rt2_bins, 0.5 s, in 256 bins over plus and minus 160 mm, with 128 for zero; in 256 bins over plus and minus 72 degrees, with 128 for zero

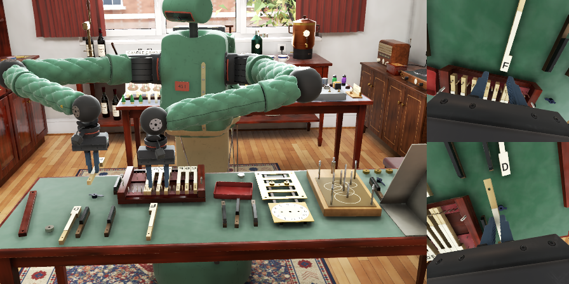R 720 -256 909, 1 0 -100, 15 -99 0, 11. L 775 -24 890, 0 0 -100, 13 -99 0, 40. Base. Camera 2026 288 1490, -93 -10 -34, -10 99 -1

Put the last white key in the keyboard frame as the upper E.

0 94 201 127 128 128 127 255 205 127 107 128 128 127 162 128 128 128
